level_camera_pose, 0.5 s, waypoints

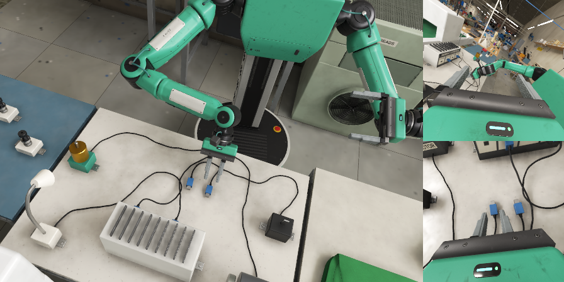R 111 942 542, -15 77 -62, -97 1 24, 29. L 455 619 569, -98 8 16, 12 -35 93, 110. Camera 993, 9 80 59, 99 -11 0
R528736386485577438403501524029 L614655392402508516512465593110

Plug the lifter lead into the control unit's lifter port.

R526744380484578439403500524029
